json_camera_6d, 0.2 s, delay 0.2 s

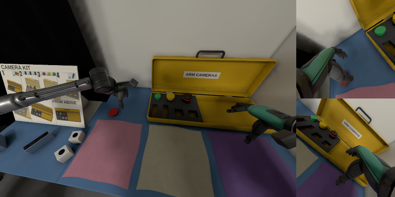R 342 98 373, 1 56 83, -3 -83 56, 96, tips 15 -12 123, 21 106 124, 4 106 125, -13 107 122, -28 104 102. L -128 11 524, 4 72 69, -2 69 -72, 69, tips 15 -5 125, 23 -89 126, 6 -89 125, -10 -40 66, -21 -39 59. Base. Head 8 30. Camera 1206, -3 -73 -69
{"right": {"position": [0.342, 0.098, 0.373], "rotation": [-1.000, 0.027, -0.010, -0.028, -0.826, 0.564], "gripper": 0.096, "thumb": [0.015, -0.012, 0.123], "index": [0.021, 0.106, 0.124], "middle": [0.004, 0.106, 0.125], "ring": [-0.013, 0.107, 0.122], "little": [-0.028, 0.104, 0.102]}, "left": {"position": [-0.128, 0.011, 0.524], "rotation": [0.999, -0.013, -0.038, -0.019, 0.690, -0.724], "gripper": 0.069, "thumb": [0.015, -0.005, 0.125], "index": [0.023, -0.089, 0.126], "middle": [0.006, -0.089, 0.125], "ring": [-0.010, -0.040, 0.066], "little": [-0.021, -0.039, 0.059]}, "base": [0.000, 0.000, 0.000], "head": [0.141, 0.524]}

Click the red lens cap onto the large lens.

{"right": {"position": [0.342, 0.098, 0.372], "rotation": [-1.000, 0.028, -0.009, -0.028, -0.825, 0.564], "gripper": 0.096, "thumb": [0.015, -0.012, 0.123], "index": [0.021, 0.106, 0.124], "middle": [0.004, 0.106, 0.125], "ring": [-0.013, 0.107, 0.122], "little": [-0.028, 0.104, 0.102]}, "left": {"position": [-0.187, 0.034, 0.529], "rotation": [0.998, 0.006, -0.059, -0.047, 0.687, -0.725], "gripper": 0.069, "thumb": [0.015, -0.005, 0.125], "index": [0.023, -0.089, 0.126], "middle": [0.006, -0.089, 0.125], "ring": [-0.010, -0.040, 0.065], "little": [-0.021, -0.039, 0.059]}, "base": [0.000, 0.000, 0.000], "head": [0.140, 0.525]}
